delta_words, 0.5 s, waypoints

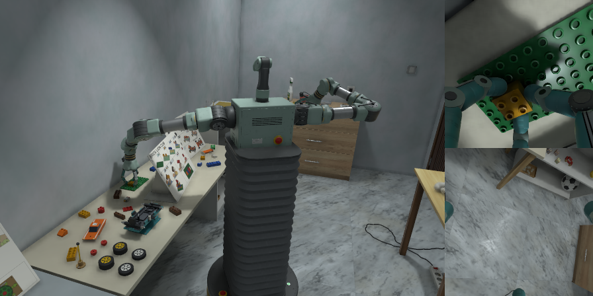R 506 508 1896, -39 81 44, 54 -19 82, 142, tips 0 -82 147, 71 41 147, -71 41 147. L -518 878 1651, -2 100 -2, 32 2 95, 27, tips 0 15 143, 22 -10 145, -23 -10 145. Base. Camera 901, 1 37 93, 100 -2 0

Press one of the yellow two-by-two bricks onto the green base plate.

R right 0 L down 2 near 1 tipaway 0 open 22t500514503i508492502m492491502 B500500500
